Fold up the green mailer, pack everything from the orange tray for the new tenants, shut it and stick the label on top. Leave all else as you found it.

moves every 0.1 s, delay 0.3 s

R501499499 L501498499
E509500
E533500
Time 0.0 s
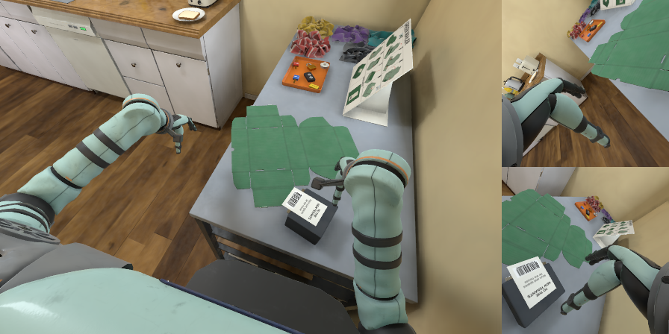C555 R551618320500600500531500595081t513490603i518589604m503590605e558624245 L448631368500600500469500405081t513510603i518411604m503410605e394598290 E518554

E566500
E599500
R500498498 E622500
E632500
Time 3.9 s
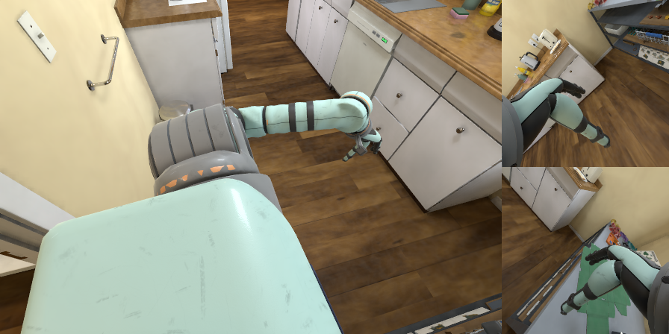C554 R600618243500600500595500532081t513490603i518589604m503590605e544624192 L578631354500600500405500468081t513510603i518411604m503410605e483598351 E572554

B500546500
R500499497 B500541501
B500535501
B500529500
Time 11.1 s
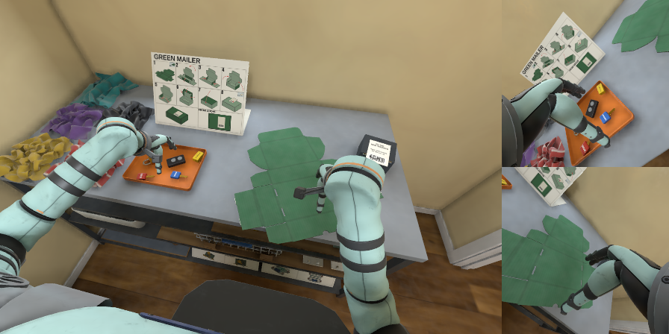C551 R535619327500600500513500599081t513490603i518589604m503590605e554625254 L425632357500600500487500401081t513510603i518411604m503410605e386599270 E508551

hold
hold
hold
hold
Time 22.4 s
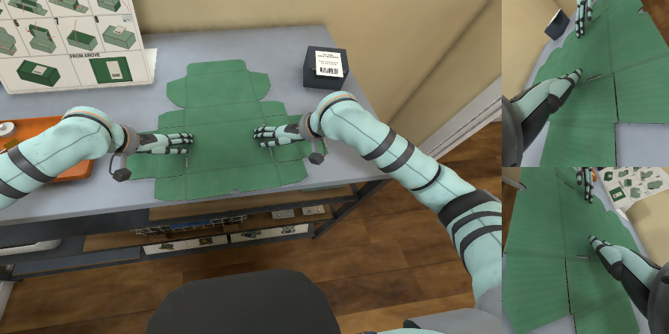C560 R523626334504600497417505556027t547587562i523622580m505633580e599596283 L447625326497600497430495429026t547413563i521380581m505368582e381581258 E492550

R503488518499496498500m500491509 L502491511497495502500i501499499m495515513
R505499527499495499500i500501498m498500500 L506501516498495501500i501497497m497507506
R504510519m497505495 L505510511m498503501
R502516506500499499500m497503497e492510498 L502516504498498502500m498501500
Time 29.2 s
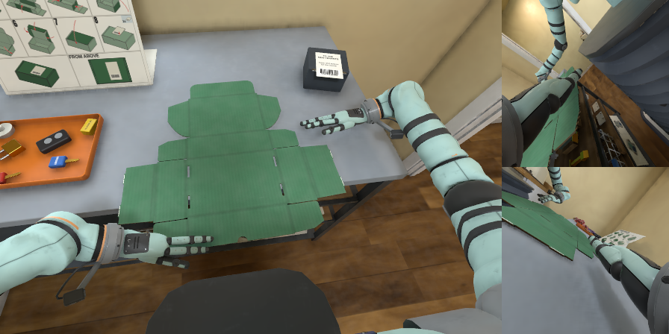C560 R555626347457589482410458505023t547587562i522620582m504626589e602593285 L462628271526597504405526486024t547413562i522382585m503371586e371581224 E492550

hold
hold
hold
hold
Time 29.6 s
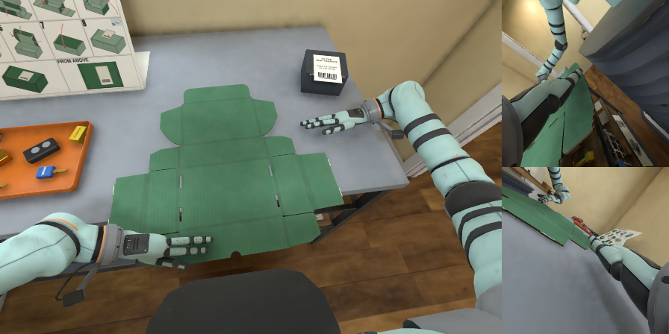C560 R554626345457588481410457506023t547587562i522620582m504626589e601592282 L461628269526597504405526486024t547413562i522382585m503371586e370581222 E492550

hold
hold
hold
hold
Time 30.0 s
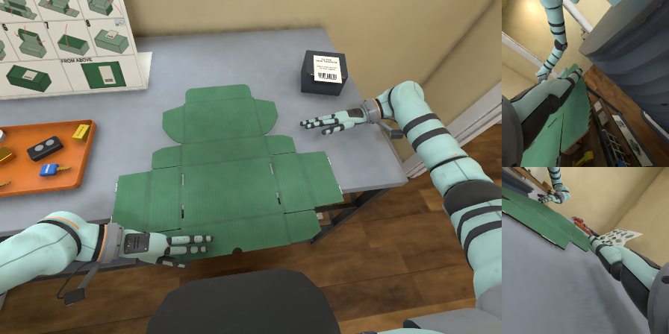C560 R554627346457588481410457506023t547587562i522620582m504626589e601592284 L462628270526597503405526486024t547413562i522382585m503371586e371581223 E492550

L500505499
L500512500
L500514500
L499514499m500499499
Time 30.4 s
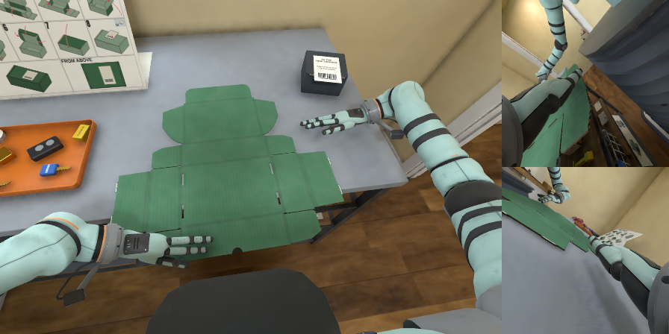C560 R555626346457588481410457505023t547587562i522620582m504626589e601592284 L462628270526597504405526486024t547413562i522382585m503371586e371581224 E492550

L499514498i500501500m500499499
L500513499i500498497
L500508499
Lm501501501
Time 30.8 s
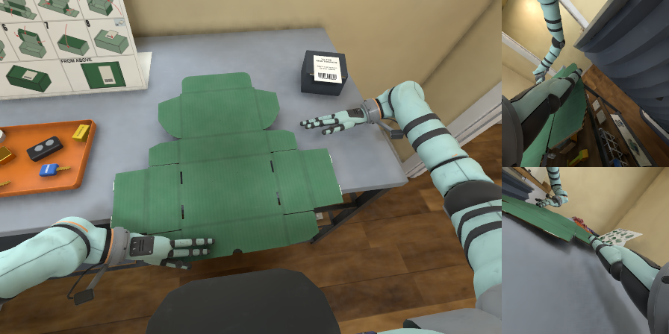C560 R555626346457588481410457505023t547587562i522620582m504626589e601592284 L461635270526596504405527486025t547413562i522382584m503369584e372584222 E492550

Lm501502502
Lm500502501
Lm500502502
Lm500503503
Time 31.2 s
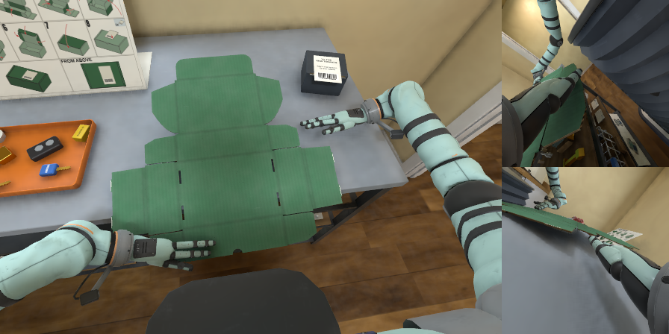C560 R555626346457588481410457506023t547587562i522620582m504626589e601592284 L461638270526596504405526486025t547413562i522382585m504369583e373586221 E492550

Lm500503502
R492499499500499500500 Lm499503503
R477500499499496500500 Lm499503503
R466501499499494500500 Li500501500m499503503
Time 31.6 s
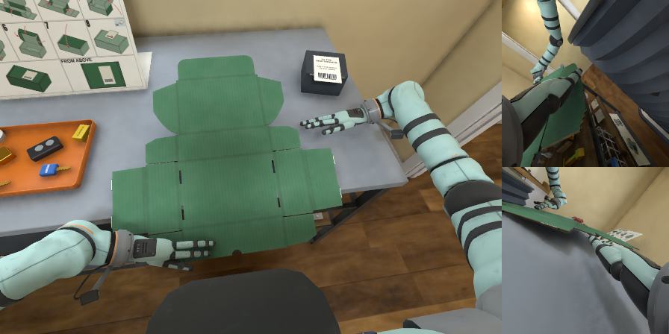C560 R555626346457588481410457506023t547587562i522620582m504626589e601592284 L461638270526596504405526486024t547413562i522382585m504370584e373586221 E492550

R462501500499494500500 Li500498497m499503504
R462501500499494500500
R463501499500494500500 Lm499501502
R463501499500495500500 Lm499503503
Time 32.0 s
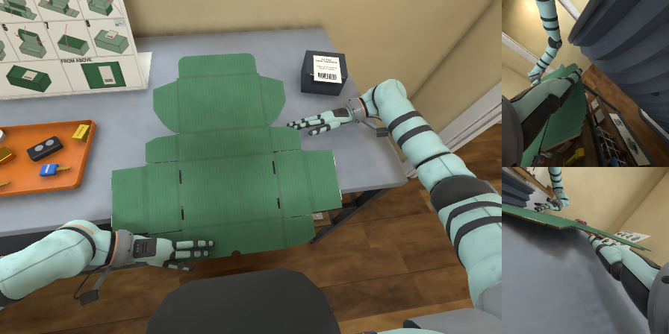C560 R544627346458588477410457500023t547587562i522620582m504626589e597594287 L461638270526596504405526486023t547413562i522383586m504372585e373586221 E492550

R463501499499495500500 Lm499502502
R462501499499494500500
R462501499499494500500 Lm499501502
R470500499500495500500 L500493500
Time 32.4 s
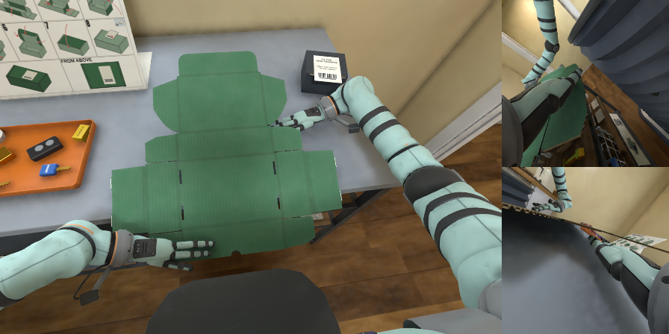C560 R527629346461588473410458493023t547587562i522620582m504626589e587595293 L461638270526596504405526486023t547413562i522382585m504373587e373586221 E492550

R486499499 L500479501m499500501
R498498499500500500500 L503470506500497500500m499499499
L508469513498493500500m500498498
L513472522496487500500m501498498
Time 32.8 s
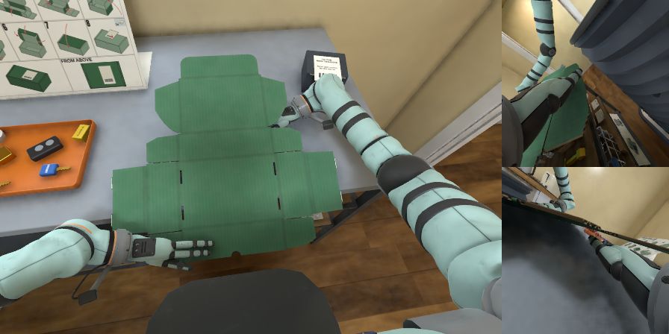C560 R513630346464588468411458486023t547587562i522620582m504626589e575594298 L461636270526596504405526486023t547413562i522382585m504373588e374586221 E492550

L519477532495480500500e513520526
L523483535494475500500m500499498e522532527
L525490529494474500500e528536524
L527495522494474499500m500499498e534538519
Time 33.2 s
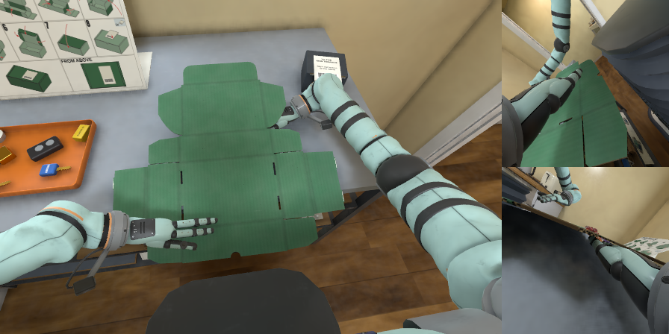C560 R513629346464587468410458486023t547587562i522620582m504626589e574594298 L465624278525597503408525470024t547413562i522382585m503371586e372583228 E492550

L527499517495473499500i500501500m500499498e540541514
L527502514496472499500i501498497e547542509
L527504513497471499500e553541503
L523508509499475500500
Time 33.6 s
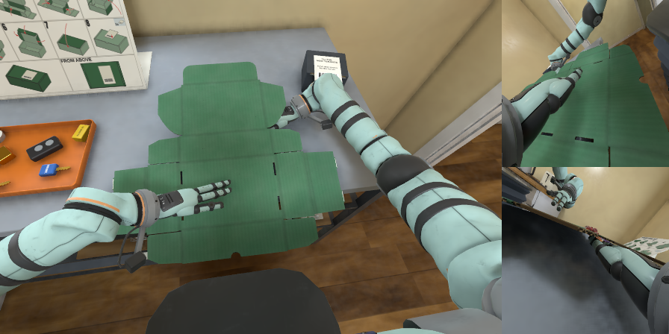C560 R513629346464588468410458486023t547587562i522620582m504626589e574594298 L476620290524597503427520435023t547413562i522382585m503372588e384598238 E492550

L515514503499483501500
L509518499499490501500
L505522498499493501500m499499499
L504525498499494501500m499500500
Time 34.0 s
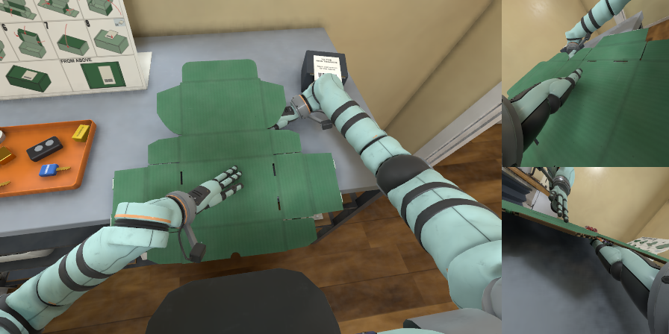C560 R513630346463587468411458486023t547587562i522620582m504626589e574594298 L486623296523597508458518411023t547413562i522382585m504372588e405614240 E492550

L504527498497495501500i500498497m498502502
Rt504500497 L503524499496496502500m498503503
L501517502i499503503m497505506
Rt505500497 L500514504i498503504m496507509
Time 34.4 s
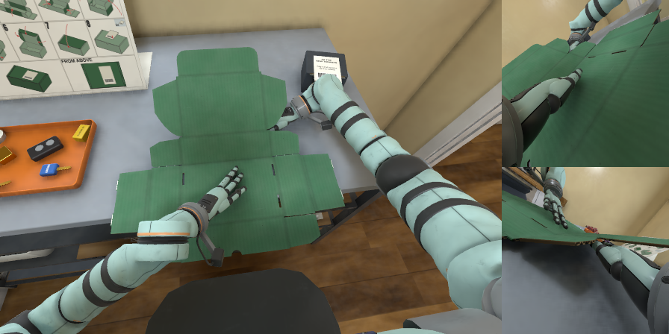C560 R513630346464588468410458486024t544587565i522620582m504626589e574594299 L489631296523596513469520407028t547413562i523379580m505366579e411619234 E492550

Rt504501496 Li497504504m495508510
L500512502i497504505m495509511
Rt506500496 Li497505505m494511512
Rt507500496 Li497505505m494511513
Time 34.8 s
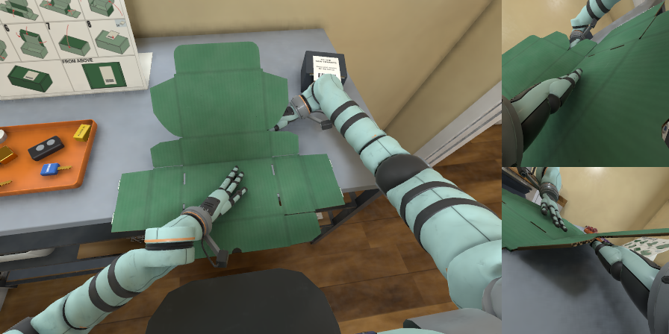C560 R513630347464588468410458486024t543587564i522620582m504626589e574594300 L489633298524596517471523407030t547413562i524376576m506364576e412620232 E492550

Rt507500496 Li497506506
Rt507500496 Li496508508m494515516
Rt507499496 Li496510510m494517518
Li496511511m493518519
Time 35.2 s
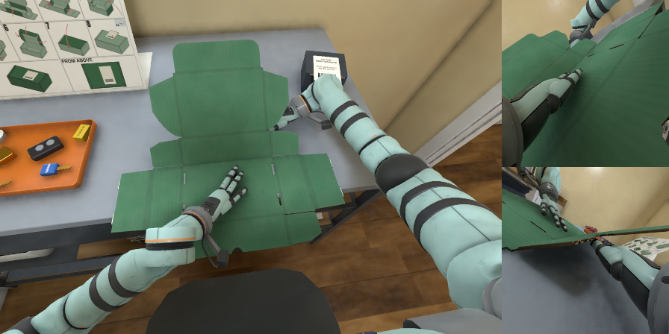C560 R513630346464588468410458486023t545588563i522620582m504626589e574594299 L489633297524596517471523407031t547413562i524375575m506364574e412620232 E492550

Rt507499496 Li496509510m493518519
R504494495499500498500t506499497 Li496508510m493519520
R509490489497500496500m500499500 Li496509511m493520521
R509488485495499494500t508498497m500503496
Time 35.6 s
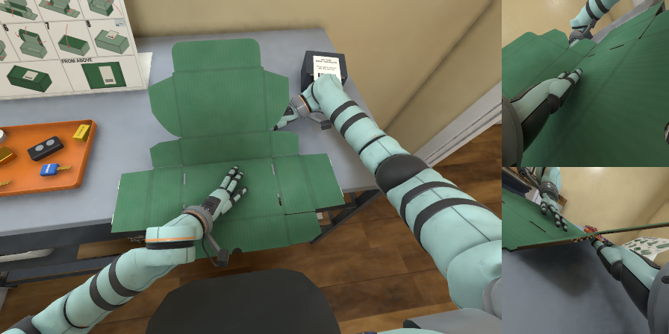C560 R513630346464588468410458486023t545588562i522620582m504626589e574594299 L489633298523596517471523407029t547413562i523377576m505365576e412620232 E492550

R505487484493498492500t510497498m500503496 Li496510512m493521522
R503486484494498491500 Lm493522522
R503486483496498490500t509497499 Li497510512m494524523
R504487482498498491500t509497499 Li497511512m494524523
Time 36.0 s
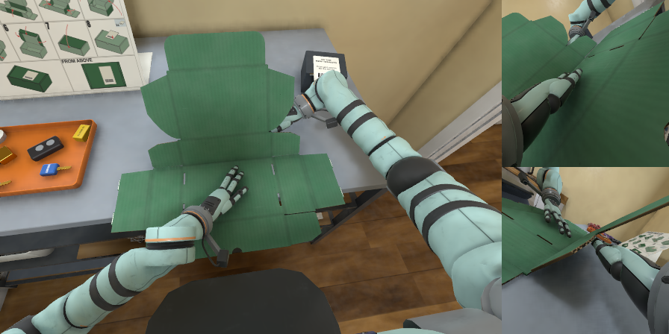C560 R515627341472589464407465489021t544589561i522620582m504625590e579594298 L489633298524596517471524407029t547413562i522377577m504366577e412620232 E492550

R504488481501498493500t508496500 Li497510510m494525523
R503491480503498496500 Li497511512m494525524
R503494479504497498500t507497500
R504497480502497499500t506497500 Lm494526524
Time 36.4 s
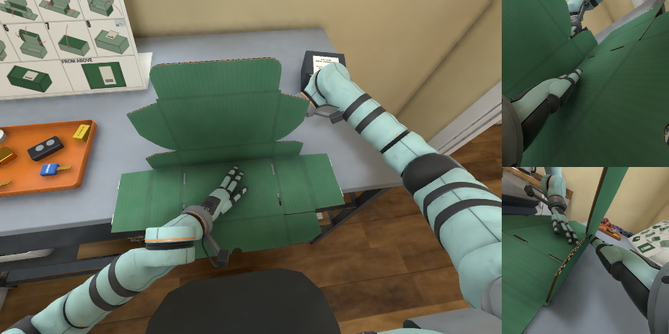C560 R517621334486590459403479488023t548588561i522620582m504626589e585591298 L489633298524596518471524408028t547413562i522377579m504366578e412620232 E492550

R505500480499496500500 Li498511511m494527524
R507504482497495500500t503498501m500499500
R508506485495495500500t502498501m500503496 Lm494528524
R506505490t499499502m500503496 Li498512511m494529524
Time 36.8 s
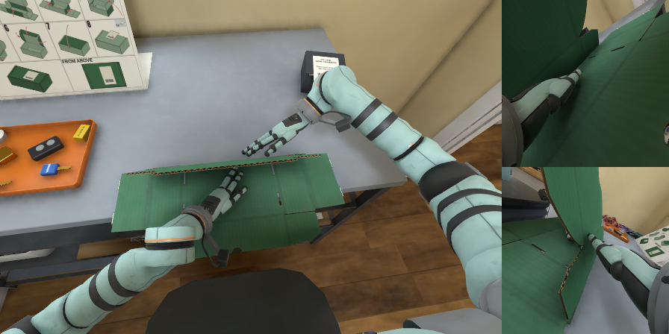C560 R519619325490592462403483484025t552586561i522620582m504626589e591591294 L489632298524595518471525408028t547413562i522378579m504366580e411620232 E492550

R503503495499498499500t495502501m503502497 Li497513512m494529525
R501501498t497501501i503498503
Rt497501501i503497504m504501498 Lm494530525
Rt495502501i504497504m505500499 Lm494533525
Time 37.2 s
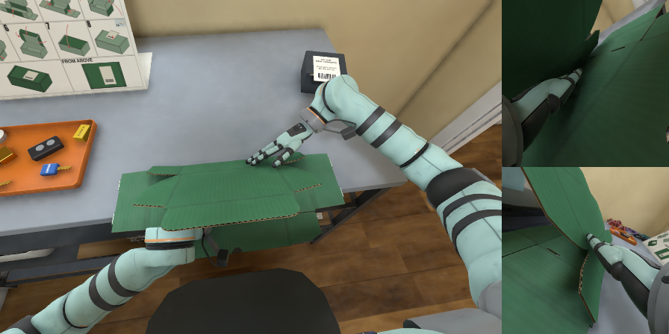C560 R522621320492590457403482481028t552585562i520623579m500628586e595592291 L489632298524595518471525408027t547413562i523379580m504367581e412620232 E492550

Rt495502501i504497503m505500498
Ri505497503m506500498 Li498513512m494534525
Rt501500500m506500498 Lm494534525
Rt501500500i505495506m507497501 Lm494533525
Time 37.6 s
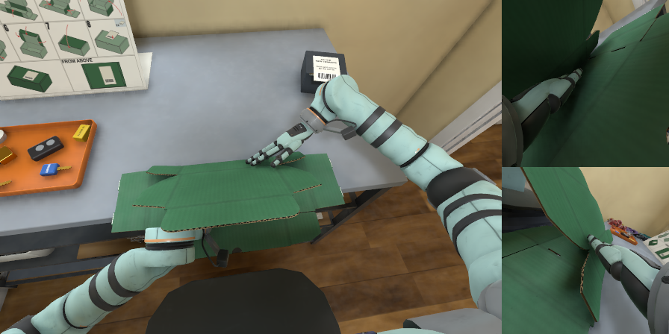C560 R522621320492590457403482481027t548587562i520623579m500629585e595592291 L489632298524595519471525408027t547413562i522379581m504368581e411620232 E492550

Ri505495505m507499498 Lm494533524
Rt499500500i505494506m507497500 Lm494534524
Ri505494507m505498499 Li498511511
Ri506495506
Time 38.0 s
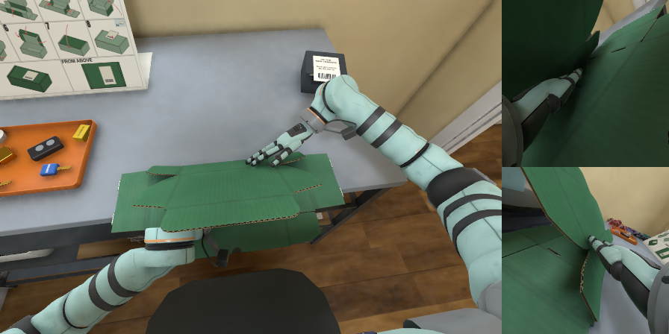C560 R522621320492590457403482481027t547587563i521623578m503630585e595592291 L489632298524595519471526408026t547413562i522380582m504368582e412620232 E492550

hold
Ri506492508m501499501 Li498511510
Rm501499502
Ri506492509m500499503
Ri506492508
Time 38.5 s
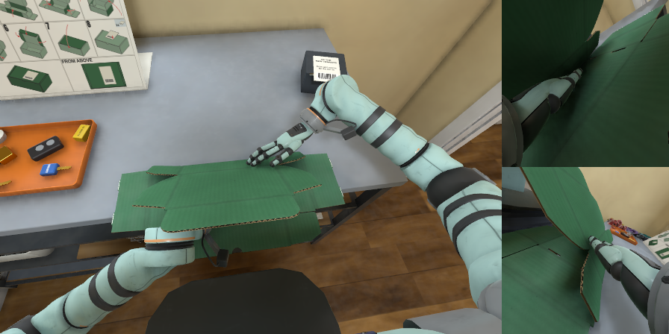C560 R522621320492590457403482481026t546587563i521623579m508629582e595591291 L489632298524595519471526408026t547413562i522380582m504369582e412620232 E492550

Ri506491509m499499503
Ri506492508m498499503 Li498510509
Ri506491508
Ri506491508m497498504
